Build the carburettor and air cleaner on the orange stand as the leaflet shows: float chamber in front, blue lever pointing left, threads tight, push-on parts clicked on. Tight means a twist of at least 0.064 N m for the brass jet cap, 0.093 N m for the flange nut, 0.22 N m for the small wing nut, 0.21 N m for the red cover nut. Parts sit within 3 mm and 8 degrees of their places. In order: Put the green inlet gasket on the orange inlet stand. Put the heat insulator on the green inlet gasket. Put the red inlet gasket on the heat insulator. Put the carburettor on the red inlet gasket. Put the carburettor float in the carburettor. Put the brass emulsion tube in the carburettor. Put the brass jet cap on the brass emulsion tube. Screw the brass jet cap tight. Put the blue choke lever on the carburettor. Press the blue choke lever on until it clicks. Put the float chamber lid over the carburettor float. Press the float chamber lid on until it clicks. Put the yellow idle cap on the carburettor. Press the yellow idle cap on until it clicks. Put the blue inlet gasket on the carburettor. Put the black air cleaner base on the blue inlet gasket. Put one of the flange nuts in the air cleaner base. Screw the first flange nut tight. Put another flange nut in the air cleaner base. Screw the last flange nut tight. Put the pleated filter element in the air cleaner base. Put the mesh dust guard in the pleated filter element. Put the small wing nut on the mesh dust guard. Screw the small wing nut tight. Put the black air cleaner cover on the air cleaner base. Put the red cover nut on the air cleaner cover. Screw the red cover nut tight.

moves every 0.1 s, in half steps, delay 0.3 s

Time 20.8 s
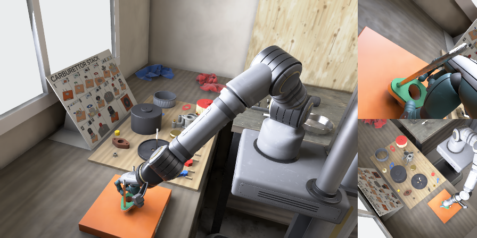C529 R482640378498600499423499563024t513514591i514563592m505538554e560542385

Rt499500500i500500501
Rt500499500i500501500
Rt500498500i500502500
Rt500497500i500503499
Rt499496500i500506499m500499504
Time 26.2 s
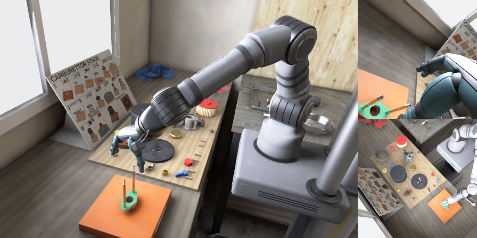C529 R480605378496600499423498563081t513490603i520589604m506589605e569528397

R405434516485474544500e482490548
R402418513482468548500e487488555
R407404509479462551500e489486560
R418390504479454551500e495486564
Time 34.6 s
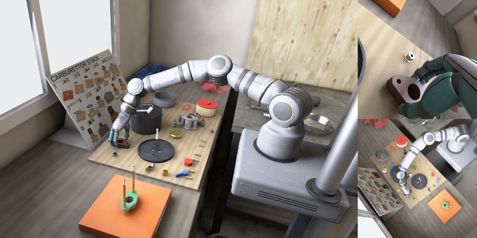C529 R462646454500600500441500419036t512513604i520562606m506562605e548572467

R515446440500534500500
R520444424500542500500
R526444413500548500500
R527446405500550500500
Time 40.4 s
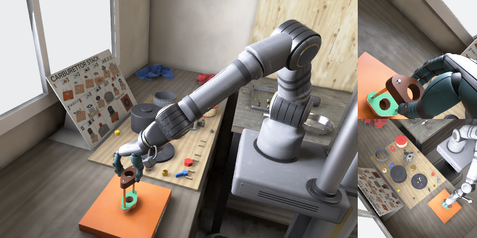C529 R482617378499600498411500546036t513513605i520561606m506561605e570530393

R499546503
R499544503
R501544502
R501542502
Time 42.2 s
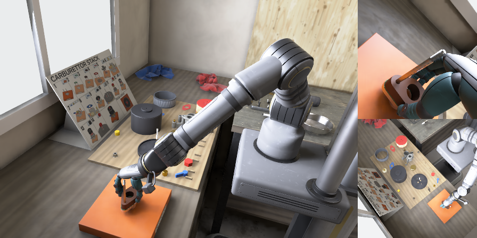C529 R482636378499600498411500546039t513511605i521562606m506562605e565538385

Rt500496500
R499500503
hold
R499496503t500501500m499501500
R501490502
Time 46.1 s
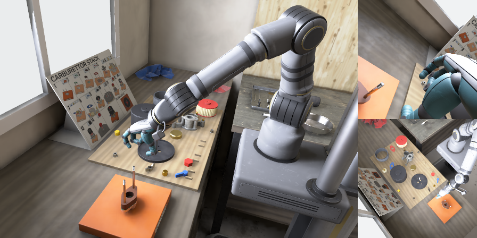C529 R487611397499600499413500550034t513508592i513572595m505537562e576522404

R544528650500510500500t500501500i500499500m501500500
R544528650502510499500t500504499i500497499m500500499
R544528650501510497500t500497499i500503498m500500501
R544528650501512497500i500502498
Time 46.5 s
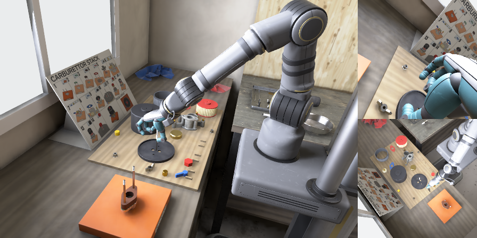C529 R494616421499600498416500554029t513511592i513568593m505537562e579519411

R545528652500512500500
R542528651500512500500
R542528651500510500500
R542528651502510499500
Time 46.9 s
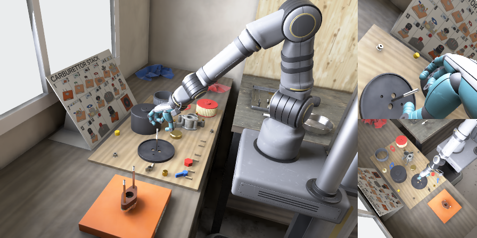C529 R500620444500600499419500559029t513511591i513568591m505537562e578519415

R543528653502510499500
R545528652502510499500
R545528652500512500500
R545526654500512500500e474528587
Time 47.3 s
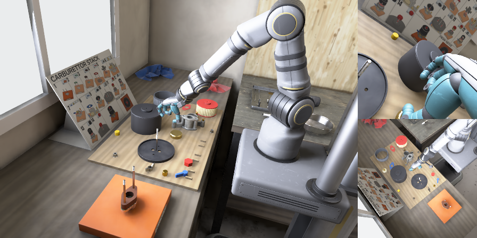C529 R507625467500600499423501563031t513509591i513569591m505537562e573520422

R545526654500512500500
R545526654500510500500
R545528652500510500500
R545528652500510500500
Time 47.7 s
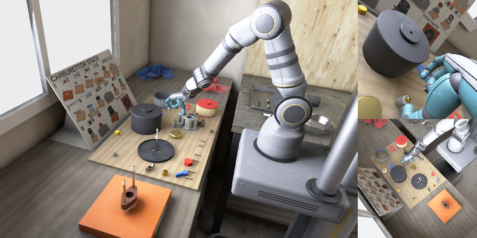C529 R513629490500600499426500567031t513509591i513569591m505537562e568523435

R544528650502512499500
R543528649502512499500
R541530638502510499500
R535532624502508499500
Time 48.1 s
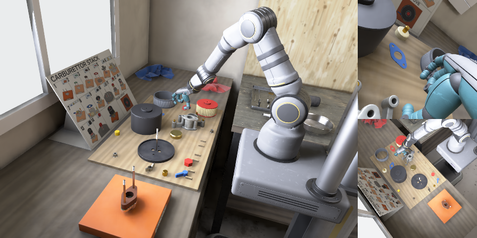C529 R519633510500600499429501571031t513509591i513569591m505537562e564530448

R528536599502506499500
R520536572503506501500
R512526542
R506514521
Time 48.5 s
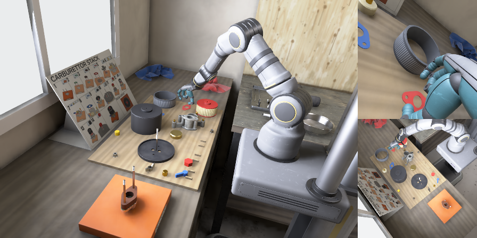C529 R527638535501600499434501575031t513509591i513569591m505537562e560540460

hold
R499500503500500500500
hold
hold
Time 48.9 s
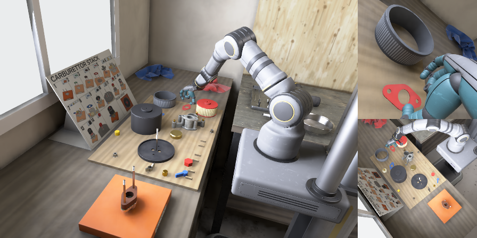C529 R529643544500600500436500577031t513509591i513569591m505537562e560547466

hold
R500500500
R500504500
R500510500
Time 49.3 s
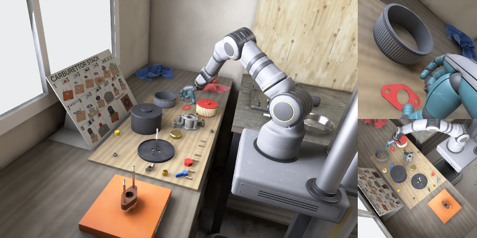C529 R529643545500600500436500577031t513509591i513569591m505537562e560548466

R502514499
R502516499
R502516499
R502514499
R502514499
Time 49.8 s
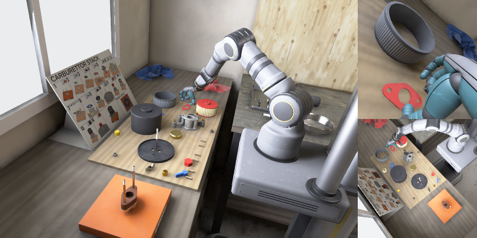C529 R529645545500600500436500577031t513509591i513569591m505537562e560548467

R500514500
R500516500
R499516498
R499516498
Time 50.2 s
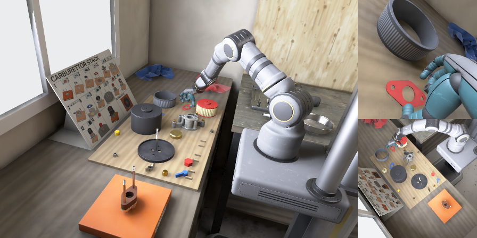C529 R530647544500600500436500577031t513509591i513569591m505537562e560549468

R499514498
R500512500
R500510500
R500500500
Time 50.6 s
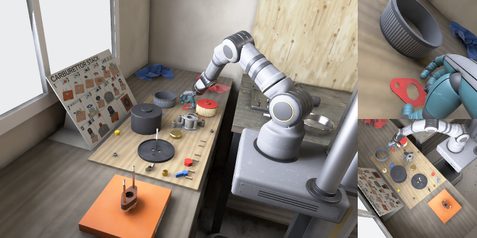C529 R530650544500600500436500577031t513509591i513569591m505537562e560551468

hold
hold
hold
Rt499499500
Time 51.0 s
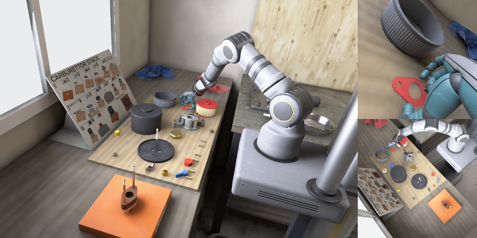C529 R530650544500600500436500577031t513510591i513569591m505537562e560551469

hold
Rt500501500i500499501
Rt500505500i500495501
hold
Rt501505500i501495500
Rt501504500i501495500
R500500500i501495500
Rt500499500i500499500
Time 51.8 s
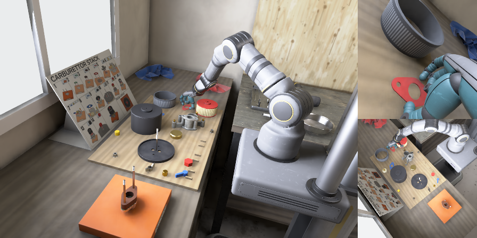C529 R530650544500600500436500577025t513513591i513566592m505537562e560551469

Rt500500499i500497499m500500499
Rt500502499i500496498m500500497
hold
R498502501t500504499i501495499m500500497
Rm500500497
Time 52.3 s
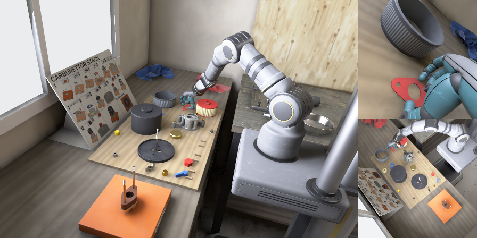C529 R530650544500600500436500577023t513514591i514563591m505537562e560551469

hold
Rm500500497
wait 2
R500496500m500501498
R500488500
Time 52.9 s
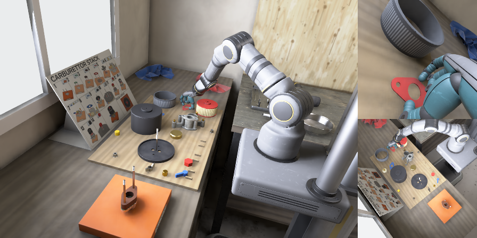C529 R530650544500600500436500577023t514514591i514563591m505537557e560551469

R500472500
R500452500
R500422500
R500394500
R500372500
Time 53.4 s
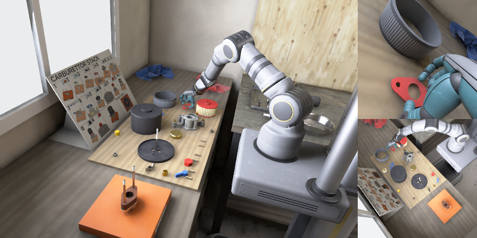C529 R530648544500600500436500577024t514514591i514563592m505538554e560550468

R500358500
R499354498
R500356500
R500380500
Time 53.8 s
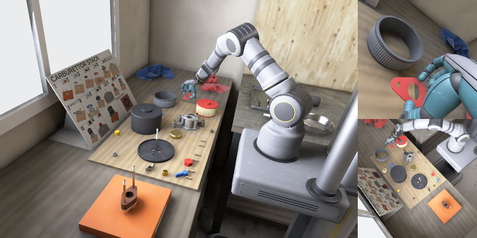C529 R530632544500600500436500577024t514514591i514563592m505538554e560543463

R500410500
R500444500
R500466500
R500482500
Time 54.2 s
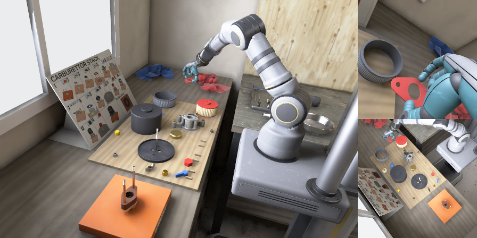C529 R530611544500600500436500577024t514514591i514563592m505538554e561536455

hold
hold
hold
hold
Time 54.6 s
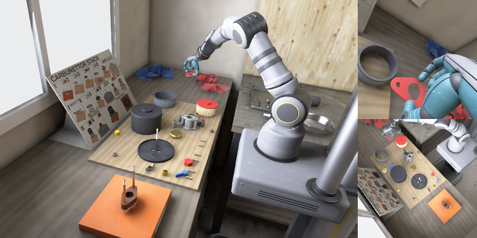C529 R530606544500600500436500577024t514514591i514563592m505538554e562534453

hold
hold
R499500498
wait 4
R494500479503500503500
R487502456506498504500
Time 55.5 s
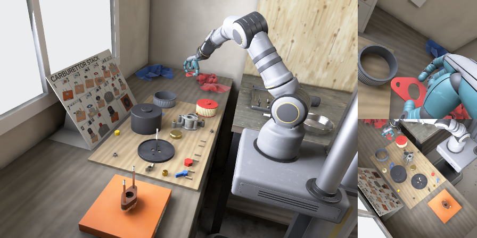C529 R530605544500600500436500577024t514514591i514563592m505538554e562534453

R478502423509498507500
R473504397511496511500
R466504376513496512500
R463506366514496514500
R467506378513496510500
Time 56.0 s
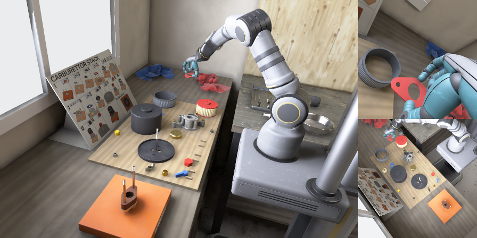C529 R528606539498600502435497576024t514514591i514563592m505538554e563531449

R473506397510496509500
R480504416507496506500
R481504424507498506500
R482506426506498504500
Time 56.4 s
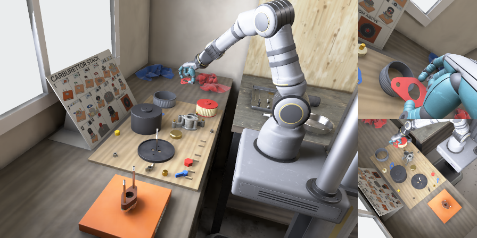C529 R522606520491599510435486574024t514514591i514563592m505538554e574521438

R481508424506498504500
R481508424506496504500
R478504423506498504500
R475504415507496506500
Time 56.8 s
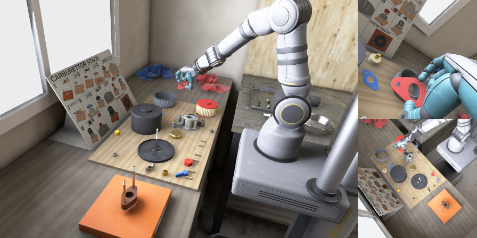C529 R519606508487598514434481573024t514514591i514563592m505538554e581518433

R472502406507498506500
R468500397507496506500
R464500381507496506500
R461500367505494507500
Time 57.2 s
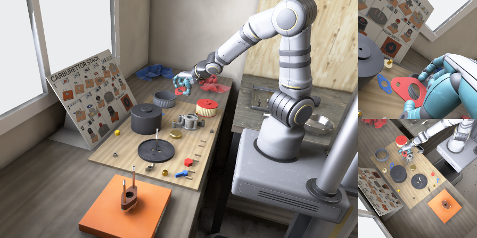C529 R516608496485597517433478571024t514514591i514563592m505538554e579518424

R459502357
R458502353501494504500
R457504351501494502500
R457506351500494500500
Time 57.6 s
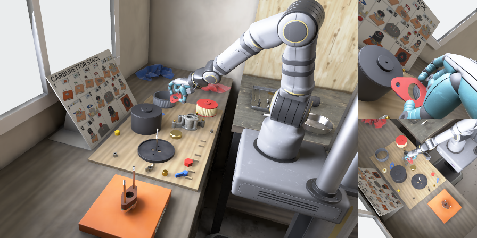C529 R511608478482596520433473569024t514514591i514563592m505538554e578521407

R457506351497494497500
R457506351496494495500
R455506352493494494500
R456506354493494492500
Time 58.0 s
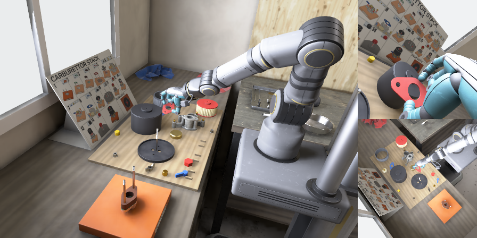C529 R504609455479596520431471567024t514514591i514563592m505538554e583528388

R456506354489494489500
R456504356489496487500
R456504354486496486500
R456504354486494486500
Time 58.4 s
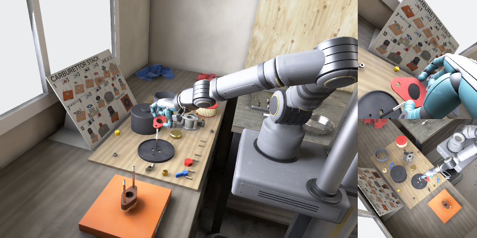C529 R498610432481597517429475565024t514514591i514563592m505538554e589534378

R456504354485494484500
R455504359485494484500
R459504368485494484500
R463504383486496486500
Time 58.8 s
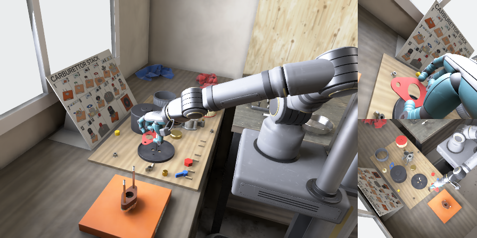C529 R491611409488599511426483565024t514514591i514563592m505538554e589538375

R471504404489496487500
R478502427492496490500
R486502454493498494500
hold
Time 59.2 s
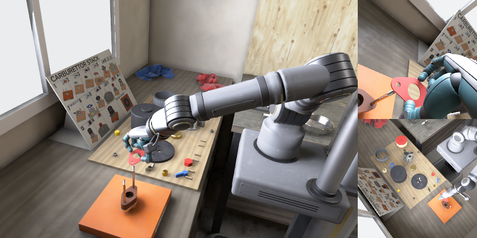C529 R485611388496600504423494564024t514514591i514563592m505538554e583541374

hold
R498498501
hold
hold
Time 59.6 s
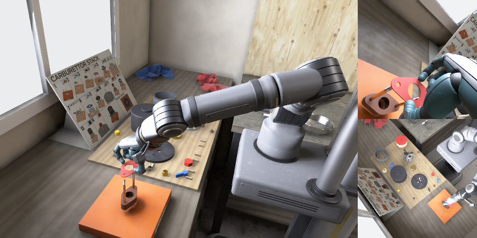C529 R482612378500600500422500563024t514514591i514563592m505538554e579543373

hold
hold
R500498504
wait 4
R499502503
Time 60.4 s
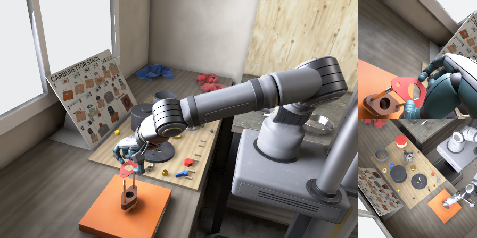C529 R482612378500600500422500563024t514514591i514563592m505538554e579543374

R499506503e502510493
R500510504502500499500e501512491
R500512504
R500512504503500501500
R500512504
R501512502
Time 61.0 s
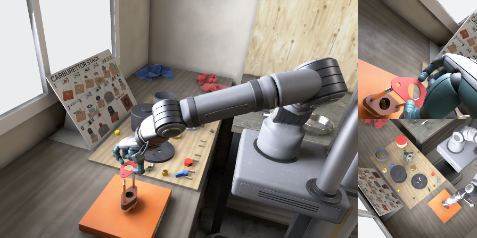C529 R482612378500600500422500563024t514514591i514563592m505538554e579543373

R501514502
R501514502
R499514503
R499512503
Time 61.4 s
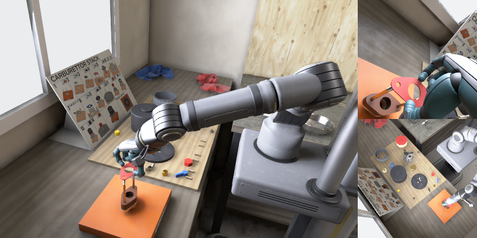C529 R482614378500600501422499563024t514514591i514563592m505538554e579545372

hold
hold
hold
hold
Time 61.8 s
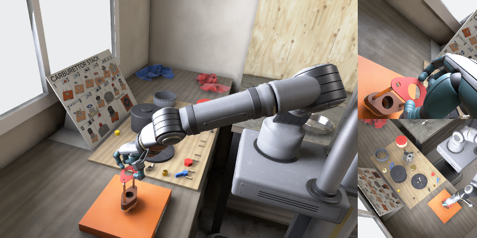C529 R482617378500600501422499563024t514514591i514563592m505538554e579546372

R501508502
R501518502
R501528502
R499532503
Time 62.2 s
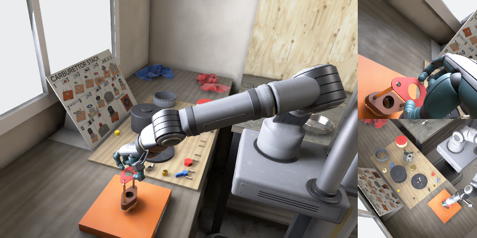C529 R482617378500600501422499563024t514514591i514563592m505538554e578546371

R499532503
R499532503
R499532503
R499532503
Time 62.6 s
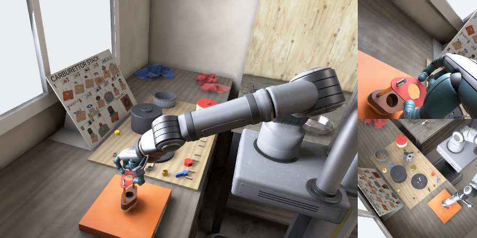C529 R482621378500600501422499563024t514514591i514563592m505538554e578547371

R499532503t500504499i500496499
R499532503t500505499i500498500
R500532504i500498500
R498532505
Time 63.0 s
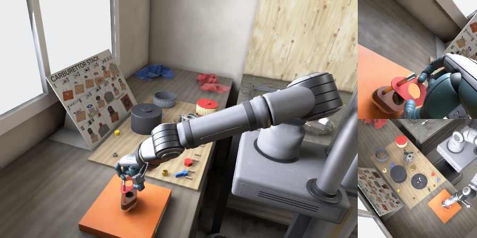C529 R482626378500600501422499563021t513515590i515559590m505538554e577549370

R498534505
R496534506
R496528506
R496520506
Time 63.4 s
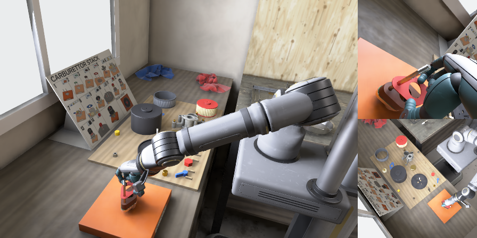C529 R482631378500600501422499563019t513517591i514557590m505538554e576552369

hold
R496508506
hold
hold
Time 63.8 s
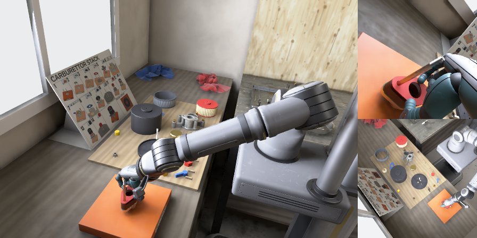C529 R482635378499600501422499563019t513517591i514557590m505538554e575554368

hold
R499500503
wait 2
R497500503
hold
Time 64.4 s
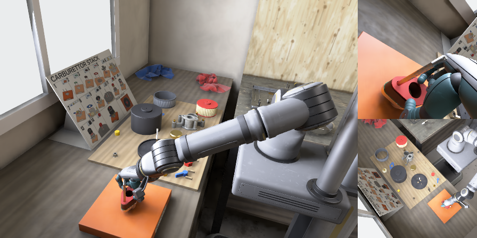C529 R482635378499600501422499563019t513517591i514557590m505538554e575554368

R499500503
hold
hold
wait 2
Rt500499500i499503501m500499502
